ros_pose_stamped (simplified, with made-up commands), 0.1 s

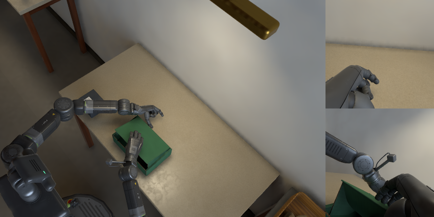R 526 45 124, 38 59 -71, 69 32 64, 33, tips 18 23 125, 21 70 125, 4 72 125, -12 72 121, -28 67 109. L 723 61 63, 14 -69 -71, -98 -20 0, 56, tips 15 2 124, 15 -95 125, 6 -44 74, -10 -40 66, -21 -39 60. Base. Camera 169 -503 1568, 36 35 -86, 75 -65 6
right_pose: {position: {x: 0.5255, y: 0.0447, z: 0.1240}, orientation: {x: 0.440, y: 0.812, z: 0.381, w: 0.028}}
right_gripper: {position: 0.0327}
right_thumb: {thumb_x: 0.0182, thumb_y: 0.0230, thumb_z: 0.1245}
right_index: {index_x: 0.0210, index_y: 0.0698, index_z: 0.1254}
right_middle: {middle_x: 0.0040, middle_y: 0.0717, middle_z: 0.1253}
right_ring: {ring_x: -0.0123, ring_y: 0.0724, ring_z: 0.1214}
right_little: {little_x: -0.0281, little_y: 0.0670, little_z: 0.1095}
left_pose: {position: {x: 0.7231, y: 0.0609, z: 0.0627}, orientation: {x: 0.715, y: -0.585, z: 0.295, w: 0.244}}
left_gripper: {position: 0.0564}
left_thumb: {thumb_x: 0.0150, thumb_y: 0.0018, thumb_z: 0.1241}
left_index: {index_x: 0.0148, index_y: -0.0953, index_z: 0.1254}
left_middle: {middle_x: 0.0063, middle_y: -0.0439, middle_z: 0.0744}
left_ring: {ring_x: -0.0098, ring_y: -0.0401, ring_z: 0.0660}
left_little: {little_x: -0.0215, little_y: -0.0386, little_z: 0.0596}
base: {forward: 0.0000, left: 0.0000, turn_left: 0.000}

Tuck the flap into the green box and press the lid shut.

right_pose: {position: {x: 0.5256, y: 0.0439, z: 0.1133}, orientation: {x: 0.430, y: 0.812, z: 0.393, w: 0.049}}
right_gripper: {position: 0.0302}
right_thumb: {thumb_x: 0.0165, thumb_y: 0.0255, thumb_z: 0.1243}
right_index: {index_x: 0.0205, index_y: 0.0692, index_z: 0.1254}
right_middle: {middle_x: 0.0041, middle_y: 0.0701, middle_z: 0.1251}
right_ring: {ring_x: -0.0123, ring_y: 0.0725, ring_z: 0.1211}
right_little: {little_x: -0.0280, little_y: 0.0677, little_z: 0.1095}
left_pose: {position: {x: 0.7234, y: 0.0609, z: 0.0626}, orientation: {x: 0.715, y: -0.585, z: 0.295, w: 0.244}}
left_gripper: {position: 0.0566}
left_thumb: {thumb_x: 0.0153, thumb_y: 0.0026, thumb_z: 0.1236}
left_index: {index_x: 0.0143, index_y: -0.0945, index_z: 0.1257}
left_middle: {middle_x: 0.0063, middle_y: -0.0440, middle_z: 0.0744}
left_ring: {ring_x: -0.0099, ring_y: -0.0402, ring_z: 0.0656}
left_little: {little_x: -0.0211, little_y: -0.0394, little_z: 0.0600}
base: {forward: 0.0001, left: 0.0000, turn_left: 0.000}
